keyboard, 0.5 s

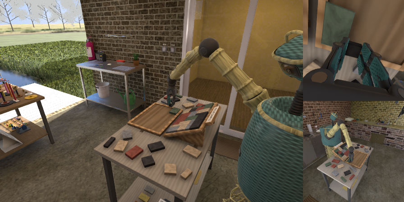R 172 677 1366, 0 100 -1, -86 1 51, 31. Base. Camera 756, -1 43 90, 100 1 0

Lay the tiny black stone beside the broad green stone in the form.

> f3 w3 e1 x10
